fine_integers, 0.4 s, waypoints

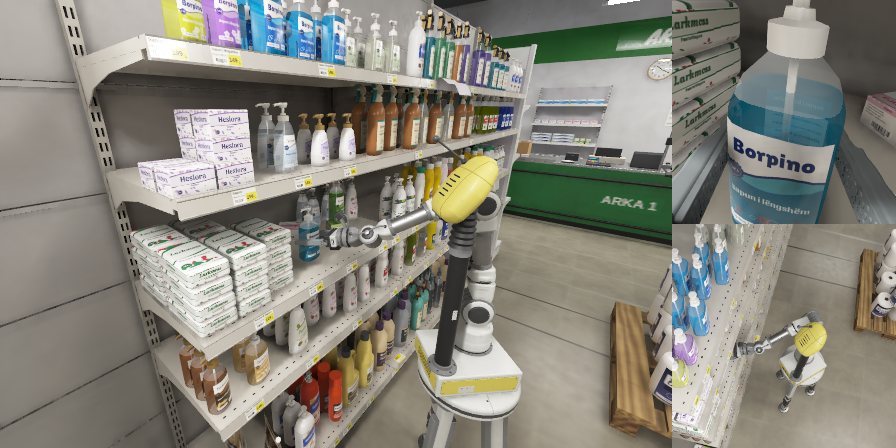R 192 567 1127, 44 88 -17, 90 -45 0, 71. Camera -799 538 1553, 93 -8 -36, -8 -100 0
19221,56743,112676,-16979,-10512,-14231,7146

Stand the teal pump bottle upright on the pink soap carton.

29022,54516,117545,-18059,-9432,-15142,6164
